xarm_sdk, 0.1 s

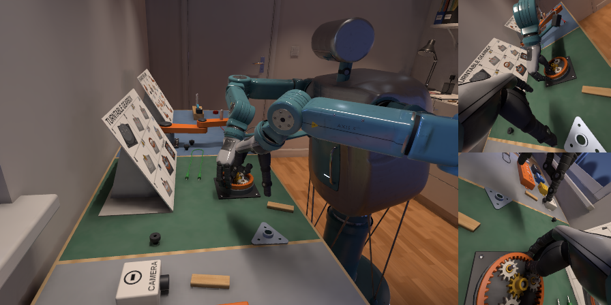R 524 95 40, -4 -2 -100, 63 78 -4, 4, tips 14 35 125, 24 54 125, 6 53 125. L 502 251 132, -1 0 -100, -50 87 0, 71, tips 15 12 123, 15 -105 124, 6 -43 75. Base. Camera 658 799 440, -17 -91 -38, -99 17 5
right.set_servo_cartesian([524.1, 94.6, 40.3, -177.6, -0.8, 141.0])
right.set_gripper_position(38)
right.move_thumb(14.3, 34.5, 124.5)
right.move_index(24.1, 54.2, 125.4)
right.move_middle(5.7, 53.4, 125.1)
left.set_servo_cartesian([501.8, 251.2, 132.0, 179.8, -0.2, -150.1])
left.set_gripper_position(628)
left.move_thumb(15.0, 11.8, 123.0)
left.move_index(15.3, -104.9, 124.0)
left.move_middle(6.3, -43.5, 74.6)
base.move(0.0, 0.0, 0.0)

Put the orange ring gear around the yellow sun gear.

right.set_servo_cartesian([524.2, 94.6, 40.3, -177.5, -0.8, 141.0])
right.set_gripper_position(0)
right.move_thumb(15.3, 34.5, 124.5)
right.move_index(24.1, 55.2, 125.3)
right.move_middle(6.7, 53.4, 125.1)
left.set_servo_cartesian([482.2, 273.1, 107.0, 179.8, -0.2, -151.6])
left.set_gripper_position(471)
left.move_thumb(15.0, -3.2, 124.0)
left.move_index(15.3, -93.9, 125.0)
left.move_middle(6.7, -43.0, 75.1)
base.move(0.1, -0.1, 0.0)
